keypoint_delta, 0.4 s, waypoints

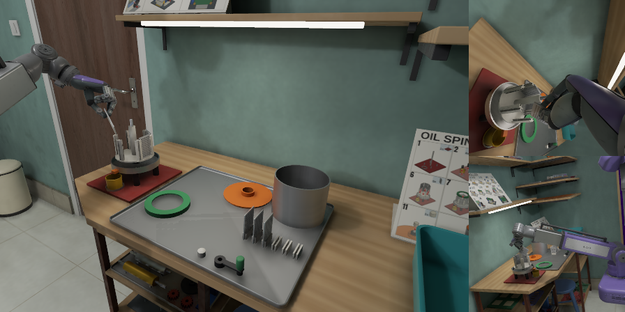R -406 242 890, 37 87 -32, 83 -16 53, 0, tips 15 39 122, 21 53 120, 3 53 121, -9 31 78, -18 32 70. Base. Camera 484, 1 39 92, 100 -3 0

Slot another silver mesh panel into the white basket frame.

R514445497484517542479519550t502509497i500495498m500497498r500500500l500500500 B500500500
